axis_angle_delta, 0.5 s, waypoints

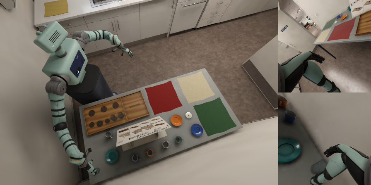R 350 -709 970, 0 2 -100, 70 -72 -1, 72, tips 13 -3 105, 18 82 105, 4 82 105. L 397 286 1053, 0 0 -100, -100 0 0, 81, tips 13 10 103, 18 -89 104, 3 -89 105. Base. Camera 681 -514 2066, -8 39 -92, 98 17 -2

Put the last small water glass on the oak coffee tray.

right position: 0.1 -4.9 -5.1; rotation: -0.98 -0.19 -0.09 0.6; gripper: 7.3; thumb: 0.0 0.0 0.0; index: 0.0 0.0 0.0; middle: 0.0 0.0 0.0
left position: 0.0 0.0 0.0
base: 0.0 0.0 0.0
